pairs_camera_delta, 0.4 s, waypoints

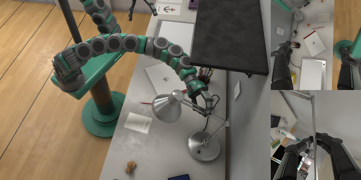R 302 94 898, 30 86 -41, 49 -51 -70, 0, tips 0 -12 145, 12 3 145, -12 5 145. L 39 -410 1167, 21 92 34, -90 5 43, 126, tips 0 75 145, 12 -74 147, -12 -74 147. Camera 1167, -6 -56 -82

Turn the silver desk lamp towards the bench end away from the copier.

R: position x=-3 y=-7 z=+0 rotation rx=+1.4 ry=-10.4 rz=-12.8 thumb thumb_x=+0 thumb_y=+31 thumb_z=-19 index index_x=+0 index_y=-18 index_z=-11 middle middle_x=+0 middle_y=-21 middle_z=-13 | L: position x=+0 y=+0 z=+0 rotation rx=+0.0 ry=+0.0 rz=+0.0
